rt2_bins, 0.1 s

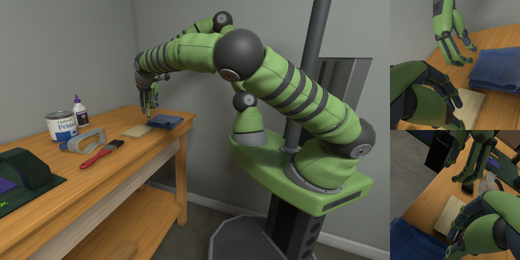R 466 -483 1076, -7 -7 -99, 68 72 -10, 29, tips 15 20 147, 23 63 143, 6 65 144. L 533 -315 1086, 1 -10 -100, -7 99 -10, 41, tips 15 -12 146, 23 -69 144, 6 -69 144. Camera 639 517 1324, -35 -86 -37, -93 38 1

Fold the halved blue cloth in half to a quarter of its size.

0 131 128 120 130 127 126 193 128 123 127 128 130 129 128 128 128 128 128 128 128 128 128 166 128 128 128 128 128 128 128 128 128
